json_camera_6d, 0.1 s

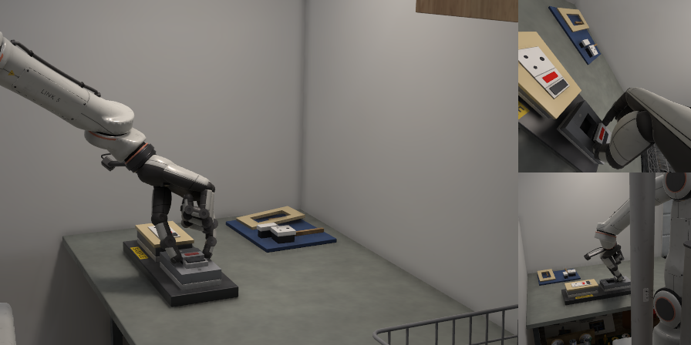R -131 152 1681, 16 98 -15, 92 -9 39, 26, tips 20 34 176, 21 98 178, 9 64 89, -15 61 80, -32 59 73. Camera 1485, 1 -97 -24
{"arm": {"position": [-0.131, 0.152, 1.681], "rotation": [-0.366, 0.194, 0.910, 0.917, -0.088, 0.388], "gripper": 0.026, "thumb": [0.020, 0.034, 0.176], "index": [0.021, 0.098, 0.178], "middle": [0.009, 0.064, 0.089], "ring": [-0.015, 0.061, 0.080], "little": [-0.032, 0.059, 0.073]}}

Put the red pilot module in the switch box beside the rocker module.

{"arm": {"position": [-0.132, 0.139, 1.677], "rotation": [-0.365, 0.192, 0.911, 0.918, -0.089, 0.386], "gripper": 0.029, "thumb": [0.020, 0.030, 0.176], "index": [0.021, 0.101, 0.178], "middle": [0.009, 0.063, 0.090], "ring": [-0.015, 0.060, 0.080], "little": [-0.030, 0.059, 0.073]}}
